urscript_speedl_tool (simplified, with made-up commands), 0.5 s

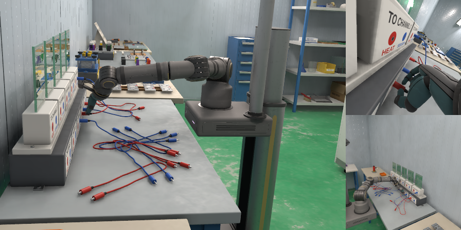R -309 401 1438, -38 93 -1, -14 -4 99, 6, tips 14 26 90, 15 52 92, 5 38 53. Base. Camera 439, 1 26 97, 100 -5 0

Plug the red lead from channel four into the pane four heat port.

speedl(in_tool([0.002, 0.045, -0.145, 0.52, -0.07, -0.87]), a=5)
rq_move(215)
set_thumb([0.000, -0.001, -0.001])
set_index([-0.001, 0.005, -0.001])
set_middle([0.000, -0.002, 0.015])
set_base([0.000, 0.000, 0.000])
